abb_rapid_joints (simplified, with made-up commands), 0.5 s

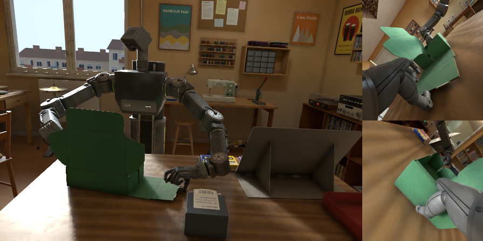R joints 61 38 -69 78 102 -63 -64, 553 -123 16, 5 7 -100, -1 100 7, 9, tips 11 27 103, 15 48 103, 3 50 105, -12 51 102, -24 50 92. L joints 57 42 -64 43 144 -74 -104, 599 253 21, 16 -51 -84, -15 83 -53, 30, tips 12 -10 91, 13 -69 91, 5 -37 63, -8 -34 56, -17 -33 50. Torso joints 649. Base. Camera 1424 346 494, -96 -8 -25, -10 99 6
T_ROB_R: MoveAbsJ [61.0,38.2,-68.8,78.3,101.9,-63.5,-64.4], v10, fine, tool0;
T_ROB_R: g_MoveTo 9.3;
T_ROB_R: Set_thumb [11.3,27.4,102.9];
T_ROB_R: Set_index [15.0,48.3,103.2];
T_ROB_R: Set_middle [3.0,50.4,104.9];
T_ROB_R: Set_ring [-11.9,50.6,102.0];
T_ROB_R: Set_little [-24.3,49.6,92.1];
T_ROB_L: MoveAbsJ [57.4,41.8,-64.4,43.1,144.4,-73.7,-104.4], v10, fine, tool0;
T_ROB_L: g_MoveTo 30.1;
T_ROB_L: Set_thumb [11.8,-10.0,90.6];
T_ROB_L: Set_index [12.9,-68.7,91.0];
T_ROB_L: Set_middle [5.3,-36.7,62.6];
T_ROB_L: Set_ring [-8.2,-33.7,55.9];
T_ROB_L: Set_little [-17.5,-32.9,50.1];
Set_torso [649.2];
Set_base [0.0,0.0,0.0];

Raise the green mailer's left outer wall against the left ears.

T_ROB_R: MoveAbsJ [60.8,37.9,-68.8,78.0,102.0,-63.3,-64.8], v10, fine, tool0;
T_ROB_R: g_MoveTo 0.0;
T_ROB_R: Set_thumb [12.3,39.9,98.9];
T_ROB_R: Set_index [14.9,48.3,103.1];
T_ROB_R: Set_middle [3.0,50.3,104.9];
T_ROB_R: Set_ring [-11.9,50.1,102.0];
T_ROB_R: Set_little [-24.2,49.0,92.1];
T_ROB_L: MoveAbsJ [57.3,42.1,-62.1,44.1,146.8,-75.4,-102.4], v40, fine, tool0;
T_ROB_L: g_MoveTo 27.5;
T_ROB_L: Set_thumb [13.9,-12.4,89.5];
T_ROB_L: Set_index [12.5,-68.7,91.0];
T_ROB_L: Set_middle [5.3,-36.0,62.7];
T_ROB_L: Set_ring [-8.3,-33.1,55.4];
T_ROB_L: Set_little [-17.2,-32.9,50.1];
